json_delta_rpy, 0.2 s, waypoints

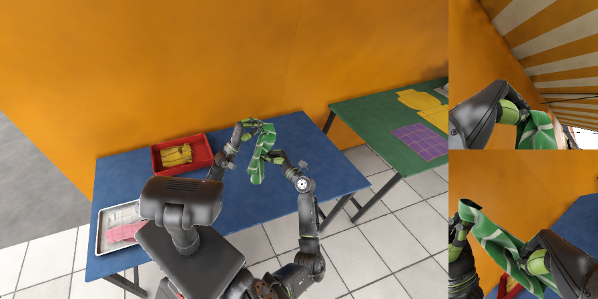R 536 80 1162, -35 93 -9, 94 35 0, 0, tips 14 41 124, 22 49 125, 5 48 126, -13 47 122, -27 49 110. L 532 118 1324, 81 -54 22, -4 -43 -90, 0, tips 13 -39 125, 21 -46 124, 4 -49 126, -13 -47 122, -27 -49 109. Base. Camera -55 -211 1909, 50 45 -74, 66 -75 -2

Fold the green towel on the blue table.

{"right": {"thumb": {"thumb_x": 4.6, "thumb_y": 30.4, "thumb_z": -15.1}, "index": {"index_x": -3.6, "index_y": -17.7, "index_z": -8.7}, "middle": {"middle_x": -0.3, "middle_y": -9.2, "middle_z": -5.0}, "ring": {"ring_x": 0.0, "ring_y": -0.1, "ring_z": 0.0}, "little": {"little_x": 0.1, "little_y": 0.4, "little_z": 0.0}}, "left": {"position": {"x": 0.0, "y": 0.1, "z": 0.0}, "rotation": {"roll": -0.1, "pitch": 0.0, "yaw": 0.0}, "thumb": {"thumb_x": 6.1, "thumb_y": -31.2, "thumb_z": -14.4}, "index": {"index_x": -2.0, "index_y": 13.8, "index_z": -6.6}, "middle": {"middle_x": 1.5, "middle_y": 9.9, "middle_z": -5.3}, "ring": {"ring_x": 0.0, "ring_y": -0.7, "ring_z": -0.1}, "little": {"little_x": -0.1, "little_y": -0.7, "little_z": 0.0}}}
